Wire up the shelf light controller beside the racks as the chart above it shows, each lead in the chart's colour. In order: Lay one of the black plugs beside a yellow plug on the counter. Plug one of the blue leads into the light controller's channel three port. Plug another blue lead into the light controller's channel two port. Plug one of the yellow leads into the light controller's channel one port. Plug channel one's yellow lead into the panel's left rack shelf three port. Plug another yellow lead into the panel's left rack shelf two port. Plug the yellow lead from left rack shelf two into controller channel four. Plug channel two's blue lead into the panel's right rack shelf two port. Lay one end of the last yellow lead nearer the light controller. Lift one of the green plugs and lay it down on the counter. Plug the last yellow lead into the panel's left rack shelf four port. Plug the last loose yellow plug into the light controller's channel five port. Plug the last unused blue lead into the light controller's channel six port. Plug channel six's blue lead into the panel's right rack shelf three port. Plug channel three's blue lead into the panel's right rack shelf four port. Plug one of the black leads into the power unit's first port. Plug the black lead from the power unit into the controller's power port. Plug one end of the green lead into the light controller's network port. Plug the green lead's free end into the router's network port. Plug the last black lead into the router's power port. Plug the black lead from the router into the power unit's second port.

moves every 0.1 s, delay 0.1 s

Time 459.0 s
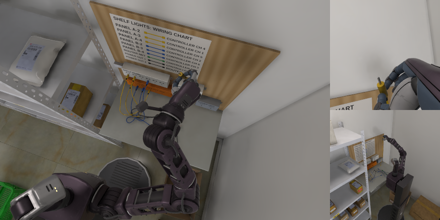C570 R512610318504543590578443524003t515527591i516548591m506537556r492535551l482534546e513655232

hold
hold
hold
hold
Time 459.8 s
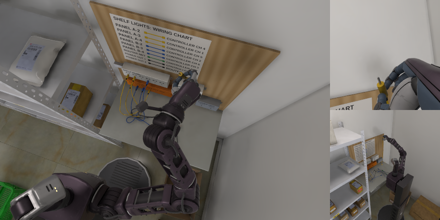C570 R512610318504543590578443524003t515527591i516548591m506537556r492535551l482534546e513655232

hold
hold
hold
hold
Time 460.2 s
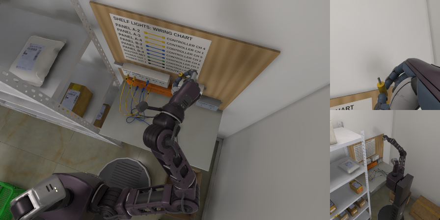C570 R512610318504543590578443524003t515527591i516548591m506537556r492535551l482534546e513655232

hold
hold
Rt499503499m500500501
hold
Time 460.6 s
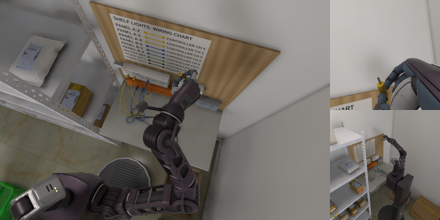C570 R512610318504543590578443524003t515527591i516548591m506537556r492535551l482534546e513655232

hold
hold
hold
hold
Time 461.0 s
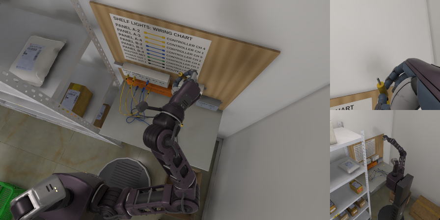C570 R512610318504543590578443524002t514527591i516548591m506537557r492535551l482534546e513655232

hold
hold
hold
hold
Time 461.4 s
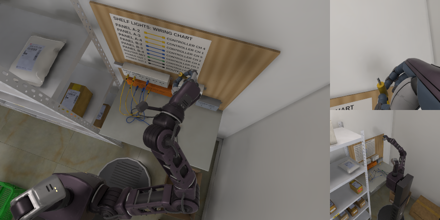C570 R512610318504543590578443524002t514527591i516548591m506537557r492535551l482534546e513655232

hold
hold
hold
hold
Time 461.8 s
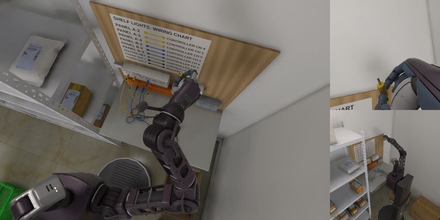C570 R512610318504543590578443524002t514527591i516548591m506537557r492535551l482534546e513655232

hold
hold
hold
hold
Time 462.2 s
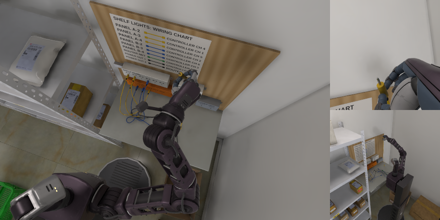C570 R512610318504543590578443524002t514527591i516548591m506537557r492535551l482534546e513655232

hold
hold
hold
hold
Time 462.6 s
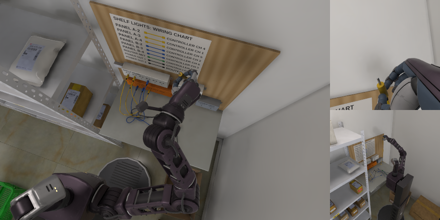C570 R512610318504543590578443524002t514527591i516548591m506537557r492535551l482534546e513655232

hold
hold
hold
hold
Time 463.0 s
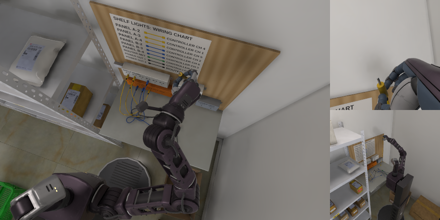C570 R512610318504543590578443524002t514527591i516548591m506537557r492535551l482534546e513655232

hold
hold
hold
hold
